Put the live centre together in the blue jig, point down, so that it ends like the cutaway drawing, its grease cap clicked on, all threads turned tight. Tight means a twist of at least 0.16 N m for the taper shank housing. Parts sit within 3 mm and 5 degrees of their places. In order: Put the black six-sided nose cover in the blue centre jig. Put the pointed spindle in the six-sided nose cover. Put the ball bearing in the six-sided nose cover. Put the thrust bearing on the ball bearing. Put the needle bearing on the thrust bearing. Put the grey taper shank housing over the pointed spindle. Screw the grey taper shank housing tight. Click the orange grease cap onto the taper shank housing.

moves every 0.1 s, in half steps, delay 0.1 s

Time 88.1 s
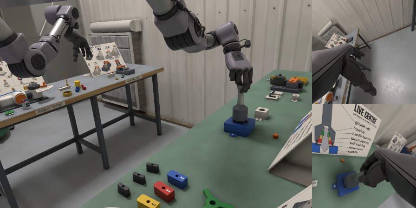C521 R575571455501600500515500401016t514529624i521559625m505562625r488543556l472540550e517514420 L406541534500600500471500404096t515512623i526395624m505394625r484394622l460398603e391530440

Ri500499499m500499499
Rt500497499i500501499m500501499
Rt500494500i501508499m500506499r500499503l500499503
Rt501496501i501510500m500507500r500499505l500499504
Rr500499505l500499505
R500502500500494500500t501501501i500502501m500501501r500499505l500499505
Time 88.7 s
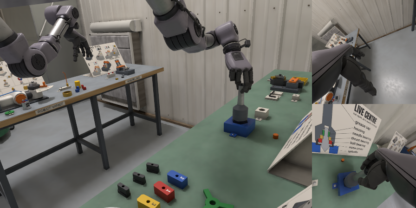C521 R575571456501600500515500401028t514524624i522567624m505568625r488542558l472539553e517514420 L406541534500600500471500404096t515512623i526395624m505394625r484394622l460398603e391530440

R500502500500458500500m500499500r500499505l500499504
R498502500500418500500r500499504l500499503
R495502497498396500500
R496500499500394500500r500499501
R498500500500394500500l500500501
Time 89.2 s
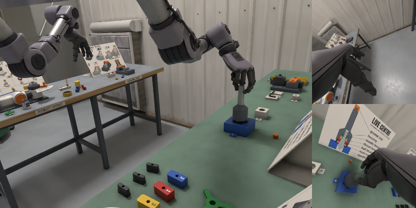C521 R575572456500600500559500419028t515525625i522569625m505569625r489541565l473538559e512523410 L406541534500600500471500404096t515512623i526395624m505394625r484394622l460398603e391530440

R500500498500394498500
R500500498500392500500
R500500498500394500500
R500500498502394500500
R498500499502392500500
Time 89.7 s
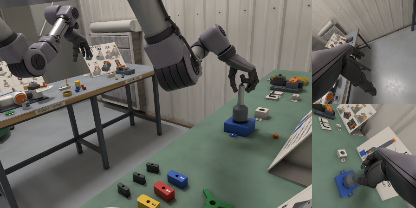C521 R574571456501600499599500511028t515525625i522569625m505569625r489540566l473538560e512533378 L406541534500600500471500404096t515512623i526395624m505394625r484394622l460398603e391530440

R500500498500392502500
R500498500500392502500
R501498498502394501500
R499500496503392503500
R501498498501394504500
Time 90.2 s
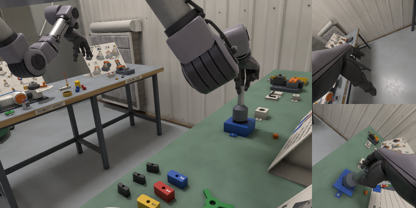C521 R574572455502600499556500583028t515525625i522569625m505569625r489540566l473538560e526525361 L406541534500600500471500404096t515512623i526395624m505394625r484394622l460398603e391530440

R504496499500394502500
R504498501500394502500
R502500500501398504500
R500508502501420504500
R500518502501448504500
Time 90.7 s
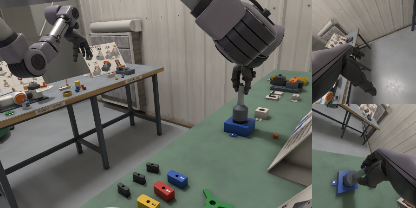C521 R575572455502600500458501591028t515525625i522569625m505569625r489540566l473538560e541513370 L406541534500600500471500404096t515512623i526395624m505394625r484394622l460398603e391530440

R498528500499464502500
R500526500499470502500
R500516500500480500500
R500506500500492500500
hold
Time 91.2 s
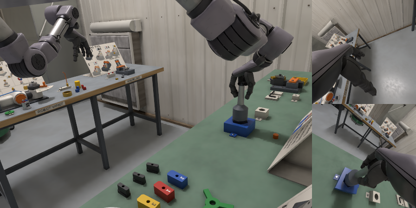C521 R574577455500600500435500576028t515525625i522569625m505569625r489540566l473538560e540514379 L406541534500600500471500404096t515512623i526395624m505394625r484394622l460398603e391530440

hold
Rt500503500i500498500m500499500
Rt500506500i500495500m500495500
Rt500506500i499495500
Rt500505500i499494500m500495500
